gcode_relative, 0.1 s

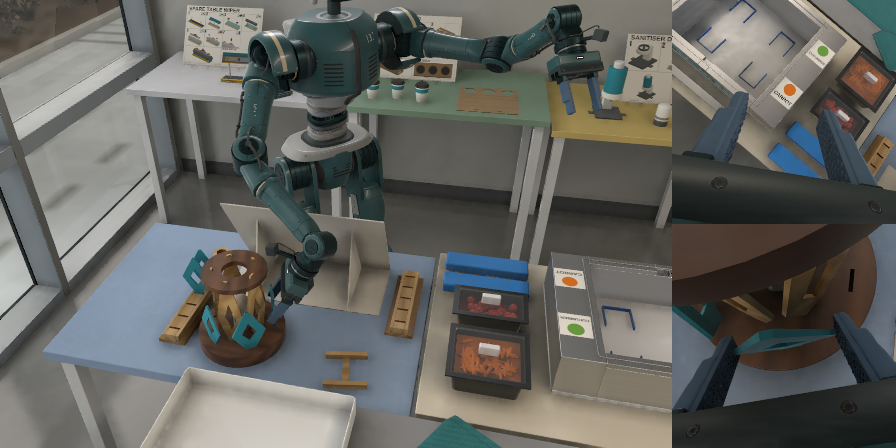R 500 -460 96, -27 -50 -82, -89 45 2, 79. L 710 251 513, 62 -17 -77, -26 -97 1, 58. Base. Camera 1517 -867 1055, -72 41 -56, 51 86 -2

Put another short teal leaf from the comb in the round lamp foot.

T1 G91 G1 X-0.1 Y-0.1 Z-2.6 A0.0 B0.0 C0.0 S68.8
